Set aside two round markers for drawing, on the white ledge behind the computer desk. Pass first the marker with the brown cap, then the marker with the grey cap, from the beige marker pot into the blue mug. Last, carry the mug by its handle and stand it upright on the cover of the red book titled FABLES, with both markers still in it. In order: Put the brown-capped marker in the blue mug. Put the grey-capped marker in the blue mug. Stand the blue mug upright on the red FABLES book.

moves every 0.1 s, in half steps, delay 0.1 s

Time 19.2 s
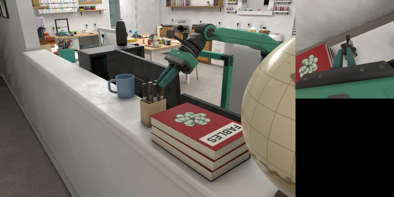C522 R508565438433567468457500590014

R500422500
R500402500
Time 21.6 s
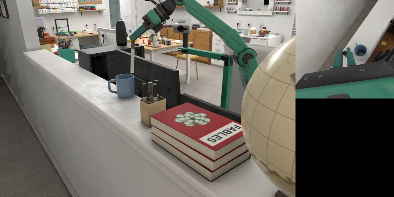C522 R483535490421561498512519598013

R495502513497504501500
R487506529495510502500
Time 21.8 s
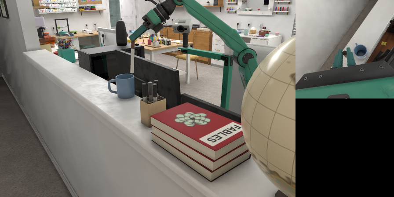C522 R482535490421561498513519597013

R474512556490518503500
R465520574488524504500
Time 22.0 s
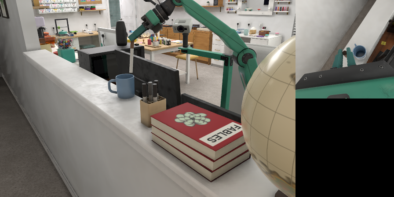C522 R480536494420561501517521596013

R462538582488526504500
R465558574490522505500
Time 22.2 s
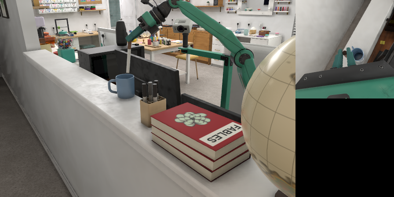C522 R477539501420560505525526593013

R475580548492514503500
R486594520
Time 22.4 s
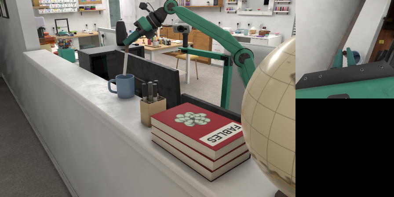C522 R474545507420559508529528591013

R493598502
R496594494
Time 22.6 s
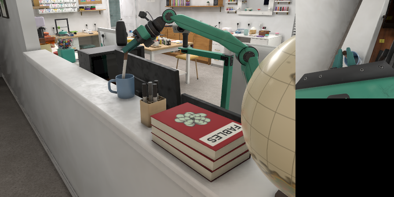C522 R473554507419559508530529591013

R497576492
R498554495500498500537
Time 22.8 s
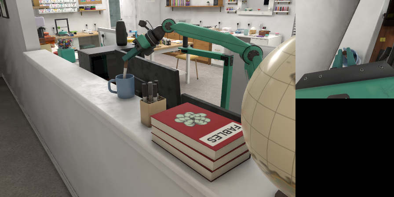C522 R473562506419559507530529591013

R499530497
R501512498
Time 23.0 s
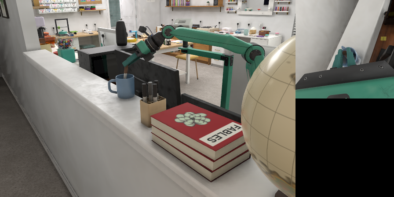C522 R473565506419559507529529591019

hold
hold
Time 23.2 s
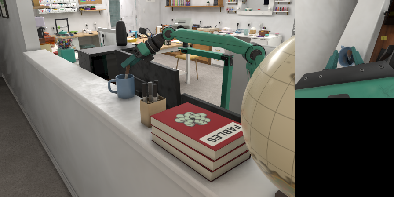C522 R473566506419558507529529591050

hold
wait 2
R500484500
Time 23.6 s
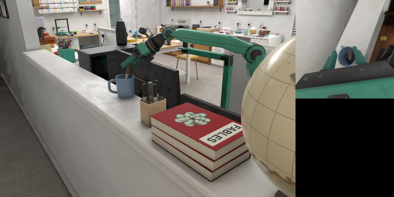C522 R473566506419559507529529591050

R501464496501498498500
R512446479503494497500
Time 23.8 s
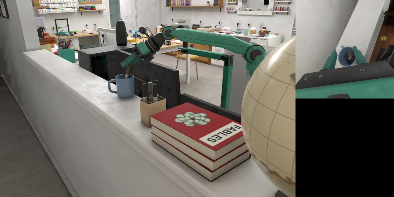C522 R473563506419559507529529591050

R527442457506488496469
R545456427510478495500
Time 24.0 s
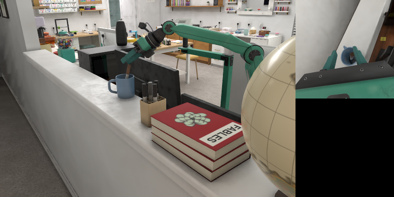C522 R475558503420560505527527592049

R559474407514472492500
R566488395514466491500
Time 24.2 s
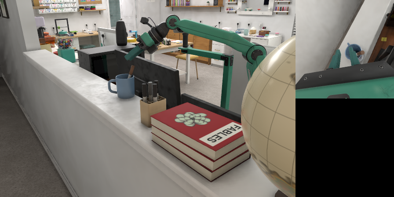C522 R480555495421561501519523595019

R568492391514466491500
R568492389514464492500
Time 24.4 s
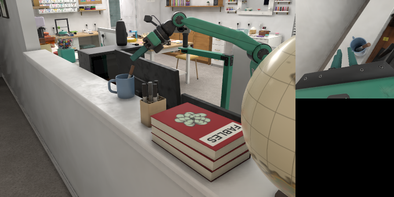C522 R486554486423563496510518598019

R569494387516462493500
R569492387516460493500
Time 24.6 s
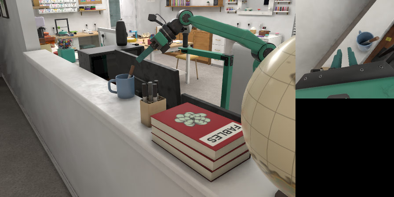C522 R492554476425565490499513599019

R569492387516460493500
R568494389516460493500
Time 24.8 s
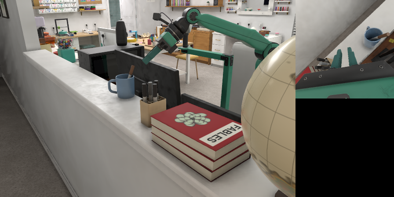C522 R498553466428567485487508599019

R565496392515460495500
R550506399512464496500
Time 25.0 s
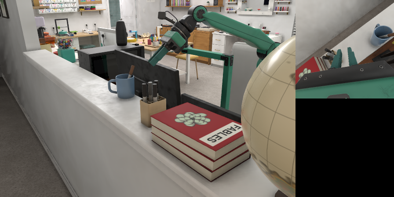C522 R504553457431569479475504597019

R533514410510470497500
R508526435506480496500
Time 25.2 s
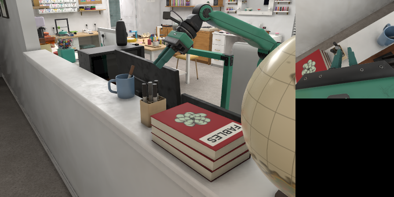C522 R507553449434571475465501594019

R489528462
R486522482
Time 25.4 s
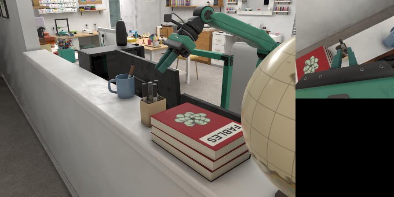C522 R507556445436572473462500592019

hold
hold
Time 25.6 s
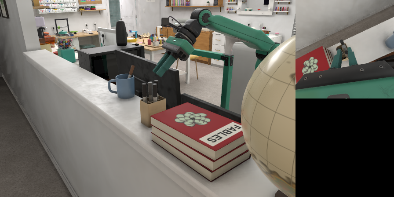C522 R506557444436572473461500592019

hold
R491510496
R481520493
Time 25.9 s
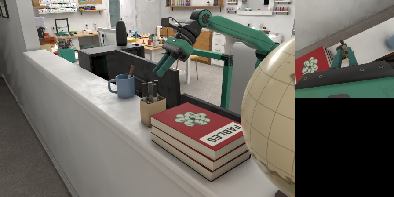C522 R506557444436572473461500592019

R475530488
R473530487
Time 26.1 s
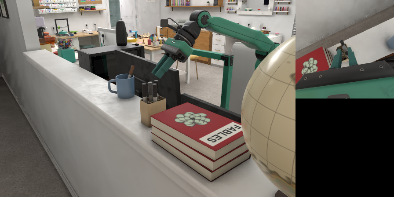C522 R504559443436572473461500592019

R473530487
R476526491
